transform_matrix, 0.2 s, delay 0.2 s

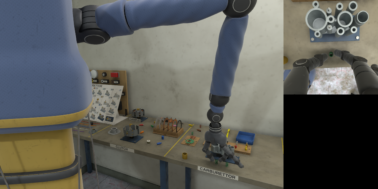R 104 -815 33, 12 -11 -99, -66 -75 0, 70, tips 0 -20 177, 15 18 178, -15 126 155. Base. Camera -858 -369 632, 97 -7 -22, -8 -100 -4
matrix: 0.743 -0.658 0.119 0.104 -0.649 -0.753 -0.106 -0.815 0.160 0.002 -0.987 0.033; gripper: 0.070; thumb: 0.000 -0.020 0.177; index: 0.015 0.018 0.178; middle: -0.015 0.126 0.155
base: 0.000 0.000 0.000

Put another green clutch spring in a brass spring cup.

matrix: 0.743 -0.658 0.119 0.103 -0.650 -0.753 -0.106 -0.815 0.159 0.001 -0.987 0.034; gripper: 0.061; thumb: 0.000 -0.014 0.177; index: 0.015 0.010 0.177; middle: -0.015 0.126 0.156
